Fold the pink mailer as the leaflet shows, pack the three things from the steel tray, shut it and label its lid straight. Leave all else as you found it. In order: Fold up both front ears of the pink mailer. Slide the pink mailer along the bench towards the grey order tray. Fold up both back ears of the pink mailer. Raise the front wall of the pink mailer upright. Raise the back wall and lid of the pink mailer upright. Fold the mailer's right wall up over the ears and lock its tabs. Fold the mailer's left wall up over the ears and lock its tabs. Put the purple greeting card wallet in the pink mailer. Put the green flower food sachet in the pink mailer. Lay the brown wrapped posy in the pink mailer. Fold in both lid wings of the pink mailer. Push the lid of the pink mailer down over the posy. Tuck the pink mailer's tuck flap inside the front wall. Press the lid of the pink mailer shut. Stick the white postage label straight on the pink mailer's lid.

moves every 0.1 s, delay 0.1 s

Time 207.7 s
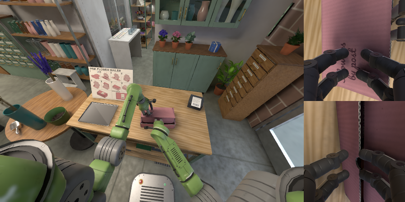C550 R507674337502581558504442581015t518484646i518515646m482515646r482483647e547634236 L491659358531594511495513401017t518517646i518484646m482483646r482511644e455613278

R500493495m500498500 L499503498r500513504
R499489488 L500503498r500513504
R500487480500501500500i500502501 L500504497r500512503
R507489480501501500500i500503501m500502501 L500509494
R515490485502500500500m500503501 L500515491
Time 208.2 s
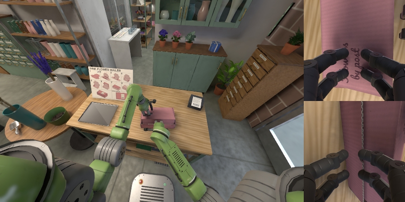C550 R508669330503581558504442581014t518484646i518514646m482513646r482483647e551632231 L491661357531594510495512401017t518517646i518484646m482483646r482520647e455614276

R520490488503500499500i500502500m500503500 L500517492
R520490489503500499500m500502500 L500517494r500503501
R519490490503500500500 L499515496r500502501
R519490490503500500500 L499513497r500501501
R519490490503500499500 L500511497r500501501
